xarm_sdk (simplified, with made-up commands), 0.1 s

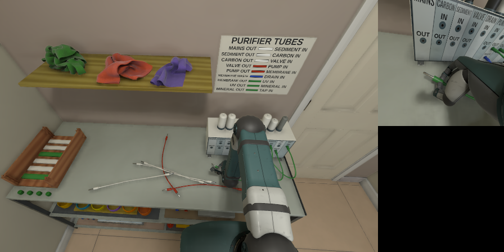R 537 15 824, 25 38 -89, 83 -55 -1, 0, tips 18 35 105, 19 57 107, 7 44 65. Base. Head 2 48. Camera 19 177 1794, 67 2 -74, 4 -100 0
arm.set_servo_cartesian([537.2, 15.5, 824.2, -179.5, -27.1, 56.1])
arm.set_gripper_position(0)
arm.move_thumb(18.2, 35.4, 105.5)
arm.move_index(18.5, 56.8, 107.3)
arm.move_middle(6.6, 43.6, 65.2)
base.move(0.0, 0.0, 0.0)
head.move(2.0, 48.0)

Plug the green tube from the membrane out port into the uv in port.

arm.set_servo_cartesian([539.9, -27.2, 855.3, -174.4, -27.8, 45.2])
arm.move_thumb(19.2, 44.4, 100.5)
arm.move_index(20.5, 46.8, 101.3)
arm.move_middle(6.6, 43.6, 62.2)
base.move(0.2, 0.0, 0.0)
